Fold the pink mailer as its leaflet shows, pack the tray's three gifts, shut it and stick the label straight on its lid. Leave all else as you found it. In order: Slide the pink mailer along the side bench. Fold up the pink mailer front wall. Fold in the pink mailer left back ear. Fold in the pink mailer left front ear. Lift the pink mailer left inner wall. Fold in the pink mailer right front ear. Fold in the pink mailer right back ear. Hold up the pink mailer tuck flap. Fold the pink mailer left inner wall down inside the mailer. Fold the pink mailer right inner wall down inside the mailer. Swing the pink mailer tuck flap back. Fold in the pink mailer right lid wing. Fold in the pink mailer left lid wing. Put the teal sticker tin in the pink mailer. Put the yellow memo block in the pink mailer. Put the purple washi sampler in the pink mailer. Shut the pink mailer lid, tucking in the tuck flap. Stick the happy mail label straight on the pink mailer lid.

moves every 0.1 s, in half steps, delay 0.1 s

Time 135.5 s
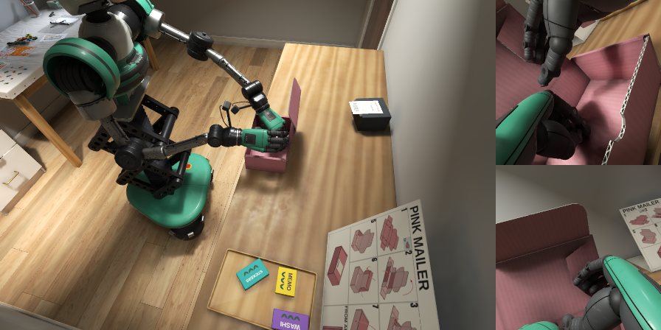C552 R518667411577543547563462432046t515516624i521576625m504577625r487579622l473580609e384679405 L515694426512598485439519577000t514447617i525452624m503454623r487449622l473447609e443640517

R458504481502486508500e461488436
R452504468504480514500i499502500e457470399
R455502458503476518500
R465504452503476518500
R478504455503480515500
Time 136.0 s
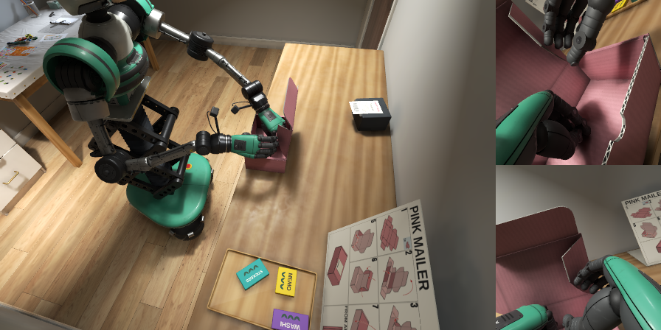C552 R507667405566549558574470441047t515516624i521578625m504577625r487579622l473580609e376674388 L515694426512598485439519577000t514447617i525452624m503454623r487449622l473447609e443640517

R487504458502484513500
R496504463503486511500 Lt495509502m498495503
R500504463501486510500
R505504468502488508500i501500500
R506502473501492505500
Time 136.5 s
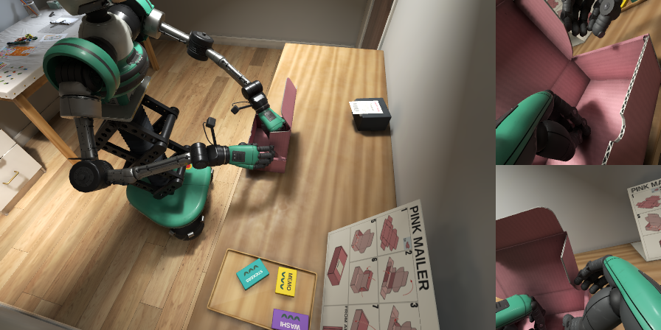C552 R503667397553553566584478451047t515516624i520578625m504577625r487579622l473580609e374657366 L515694426512598485439519577000t514448616i525453624m503455623r487449622l473447609e443640517

R504502484501496505500
hold
R504502498 Lm499495503
hold
hold
R496500495495496501500t500503500i500496500m500496500r500496500l500497500 L501518505
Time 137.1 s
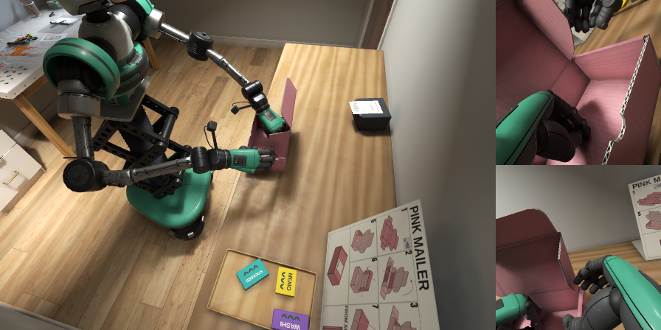C552 R504667394549554568586480453047t515516624i521578625m504577625r487579622l473580609e375651361 L515694426512598485439519577000t514448616i525453624m503454623r487449622l473447609e443640517

R486496492488490505500t500505500i500495500m500495500r500495500l500496500 L501508505
R473492487480484507500r500495500l500496500e489442464 L499492506i502494502
R464488486474478508500t500504500i500496500m500495500r500495500l500496500 L496470511501496503500t495506502i503494502
R461488492469476510500t500503500i500496500m500495500r500495500l500496500 L487442523496492507500t495508503i502495502m499494503r500498500l499498500e513484549
R463486500467476509500t500503500i500496500r500495500l500496500 L477422535492486509500t495514503i500495501m499491502r500494500l499494500
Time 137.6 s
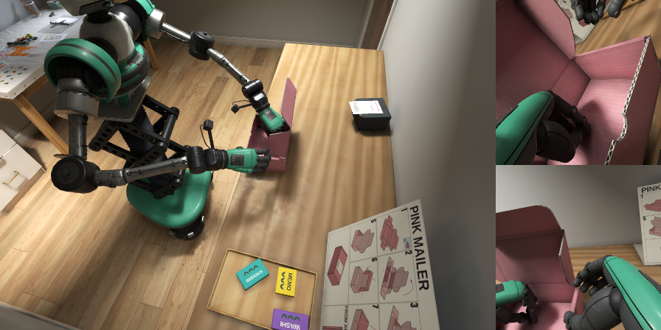C552 R499667392540564565591479464037t515520624i521573625m504572625r487573622l473576609e373642356 L515693427511598486438517577000t514449617i527447626m503453624r487449622l473447609e444639519

R472492516468476507500t500503500i500496500m500495500r500495500l500496500 L469416549489484515500t495518504i499493502m499489502l500493500
R481498533467476504500t500503500i500496500m500495500r500495500l500495500 L468418556488480516500t495514503i498496501
R489500544466478503500t500503500i500496500r500495500l500495500 L481434565483480518500t499512502i497494499m501491501r500496500l500493500
R490500550466478503500t500504500i500496500m500495500r500495500l500495500 L493454572479480520500t502512502i497491499m500488500r501492499l501491500
R490500550466478503500t500504500i500496500m500495500r500495500l500495500 L504476581475480520500t503511502i498488499m501489499r500487500l500491500
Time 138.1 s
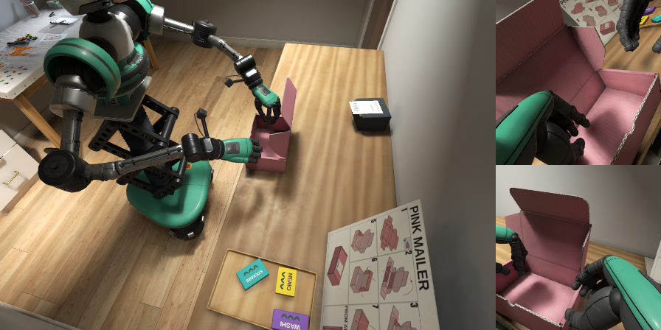C552 R492666396525583551597477490026t515525624i521567625m504564625r487565622l473569609e374634352 L508673438503597478426517565011t509467620i526440628m502441627r487443622l473440609e446637538

R492502551466478503500t500504500i500496500m500495500r500495500l500495500 L510484584472480521500t503507502i499492499r500491500l500491500e476512578
R499506555467478502500t500504500i500496500m500495500r500495500l500495500 L513492586470480520500i498497499m501497499r500493500e472512576
R508508558468476500500t500504500i500496500m500495500r500495500l500495500 L515492587470480520500t502501501
R520512562468476500500t500504500i500496500m500495500r500495500l499495500 L515494587471480518500
R531514562467476497500t500504500i500496500m500495500r500495500l500495500 L517492583471480518500t501502501i499497500m501497500r500497500l500497500
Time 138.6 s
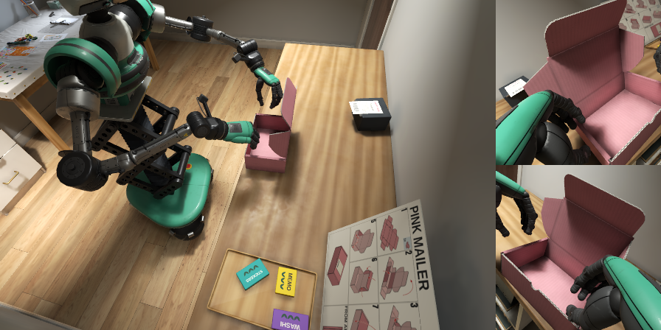C552 R491667409515595528597480515014t515530624i521561625m504557625r487557622l473561609e384639355 L510669458493589455413517547033t512478623i522430626m503430626r488430621l473428609e440640557

R550522549471476495500t500504500i500496500m500495500r500495500l500495500 L525494572471480518500t501507501i499492500m501492500r500492500l500492500
R562532533476474493500t500504500i500495500l500495500 L539498557471480518500
R565554514482480495500t500504500i500495500 L558502536470480515500
R560576504490488497500t500504500i500495500 L573506517471478514500t501502500i500499499
R548590497497496498500t500505500 L582506498472476512500t501500500
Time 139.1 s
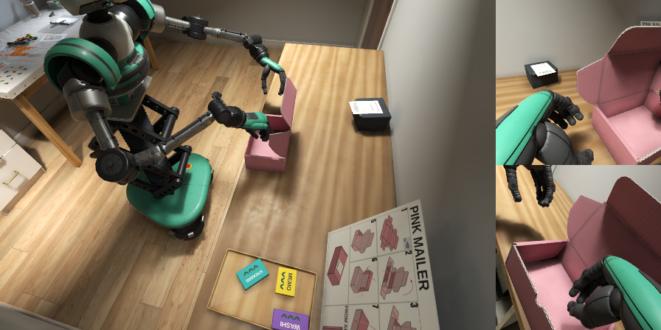C552 R503674418515599509591483538002t515536624i521554625m504551625r487551622l472554609e400647366 L519667473491573433405513527047t514484624i521422626m504422626r488422621l473420609e434643565

R533592496499500497500t500505500 L580506488473474510500
R518578497t500505500 L566502478480478507500
R507558500t500504499i499496499m500498500 L547500474486482504500
R501536498t502515494i499490496m500496498 L525498480
R498526499500502500500t502518492i499488495m501495497 L509500492498494499500
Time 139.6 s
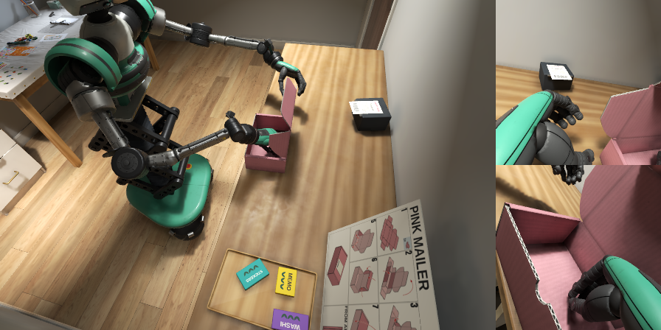C552 R511694418515599507590483540000t515541625i521552626m504550625r487551622l472553609e404653373 L536667470499558419401508507047t515484624i521422625m504422626r488422621l473420609e439646552

R498526499t504528486i498483492m501493496
Rt505532482i497480490m501492495
Rt505528483i497481490
hold
hold
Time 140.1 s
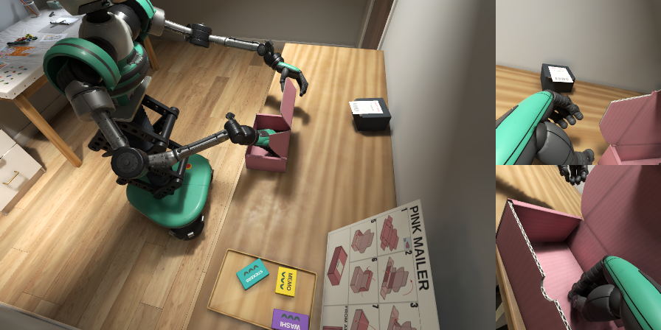C552 R511694419517598507590482540000t514547622i522550625m504549624r487551622l472553609e404653373 L537667469501557418400509505047t515484624i521422625m504422626r488422621l473420609e439646551

Rt506528484i498481491m501492496
hold
L505504499
hold
L505502499
L504500498
